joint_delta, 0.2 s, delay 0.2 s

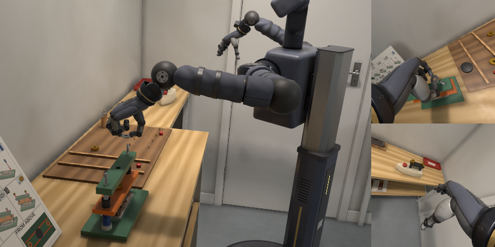R joints 89 65 -61 107 -106 88 -142, 539 -324 279, 0 0 -100, 100 1 0, 96, tips 15 -12 123, 21 106 124, 4 106 125, -13 107 122, -28 104 102. L joints 82 137 -78 106 93 -58 13, 195 688 196, 4 -4 -100, -75 -66 0, 10, tips 18 -29 107, 18 -63 108, 6 -44 65, -10 -41 58, -22 -41 52. Torso joints 673. Base. Camera -587 1397 621, 59 -74 -33, -77 -64 6

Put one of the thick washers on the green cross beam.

L485484503340501495494490t500498499i501504498m500500500r500500500l501501501 B500500500
